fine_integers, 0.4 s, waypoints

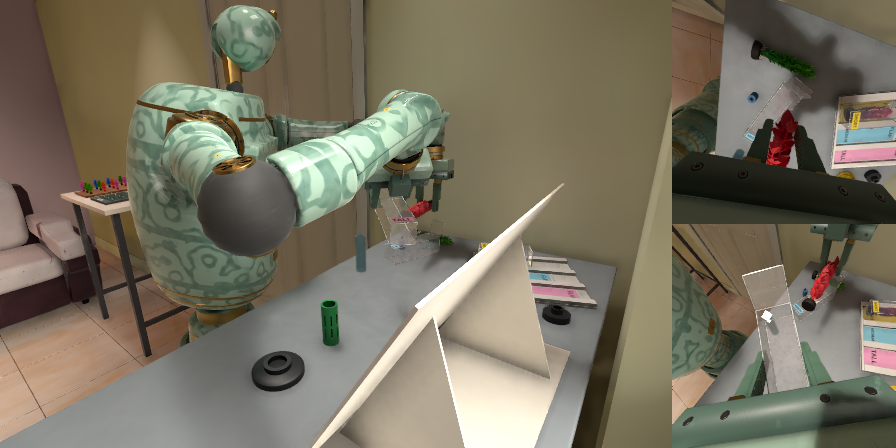R 417 -172 1007, -4 68 -73, 100 7 1, 44. L 551 54 931, -3 -5 -100, 80 -60 0, 30. Base. Camera 318 -856 1178, -1 95 -30, 100 -1 -4
41716,-17195,100714,-17158,-18391,-6845,4377,55136,5376,93081,27857,13902,-776,3045,0,0,0

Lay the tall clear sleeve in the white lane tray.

43142,-17826,97671,-20678,-16619,-7029,4102,54784,5191,92907,26404,16589,-499,2840,-2,3,0
